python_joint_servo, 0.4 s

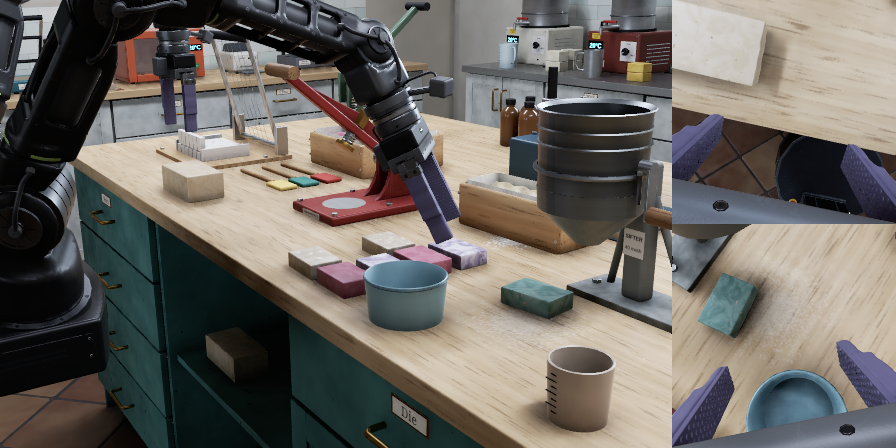R joints 25 13 18 97 -48 53 56, 567 -424 148, 31 -31 -90, -70 -71 0, 96. L joints -25 13 -41 87 -11 78 -14, 483 366 192, 0 0 -100, 0 -100 0, 110. Torso joints 538. Camera -122 -1293 473, 49 83 -28, 86 -51 -3
right.servo_j([0.443, 0.229, 0.310, 1.684, -0.840, 0.929, 0.980])
right.gripper.move(0.096)
left.servo_j([-0.437, 0.227, -0.724, 1.515, -0.189, 1.363, -0.238])
left.gripper.move(0.110)
torso.move(0.538)

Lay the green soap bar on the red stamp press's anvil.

right.servo_j([0.229, 0.492, 0.223, 1.497, -1.159, 1.053, 1.490])
right.gripper.move(0.093)
left.servo_j([-0.386, 0.206, -0.744, 1.505, -0.195, 1.369, -0.310])
